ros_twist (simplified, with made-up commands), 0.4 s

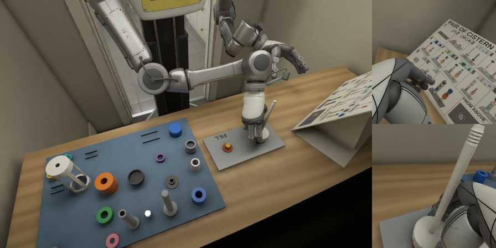R 554 163 39, 24 23 -94, 71 -71 0, 51, tips 13 17 134, 27 84 136, 7 84 135, -11 47 60. L 400 362 132, 89 -6 -46, -7 -100 0, 104, tips 9 10 133, 25 -112 135, 6 -113 135, -11 -113 131. Base. Camera 845 -191 600, -59 18 -79, 33 94 -3

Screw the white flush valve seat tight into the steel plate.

right_twist: {linear: {x: 0.000, y: 0.000, z: 0.000}, angular: {x: 0.00, y: 0.00, z: 0.00}}
right_gripper: {position: 0.054}
right_thumb: {thumb_x: -0.001, thumb_y: -0.021, thumb_z: 0.004}
right_index: {index_x: 0.003, index_y: 0.017, index_z: 0.003}
right_middle: {middle_x: -0.001, middle_y: 0.013, middle_z: 0.003}
right_ring: {ring_x: 0.000, ring_y: 0.000, ring_z: 0.000}
left_twist: {linear: {x: 0.000, y: -0.001, z: 0.000}, angular: {x: 0.00, y: 0.00, z: 0.00}}
left_gripper: {position: 0.104}
left_thumb: {thumb_x: 0.000, thumb_y: 0.000, thumb_z: 0.000}
left_index: {index_x: 0.000, index_y: 0.000, index_z: 0.000}
left_middle: {middle_x: 0.000, middle_y: 0.000, middle_z: 0.000}
left_ring: {ring_x: 0.000, ring_y: 0.000, ring_z: 0.000}
cmd_vel: {linear: {x: 0.000, y: 0.000}, angular: {z: 0.000}}
